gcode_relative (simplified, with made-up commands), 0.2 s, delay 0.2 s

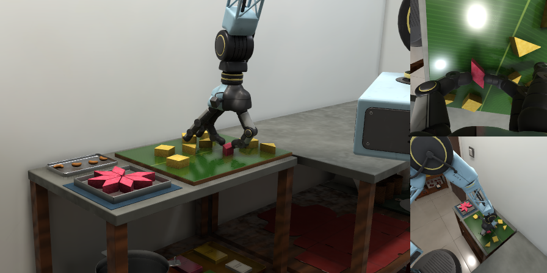R 575 -342 814, 3 -1 -100, 99 -16 3, 22, tips 0 -25 158, 30 118 162, 0 20 160, -30 118 162. Camera 99 906 1174, 39 -89 -24, -91 -41 2

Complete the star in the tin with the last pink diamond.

G91 G1 X0.0 Y-0.1 Z11.0 A0.0 B0.0 C0.0 S6.7
M100 (index) 0.0 -4.7 2.6
M100 (ring) 0.0 -4.6 2.4
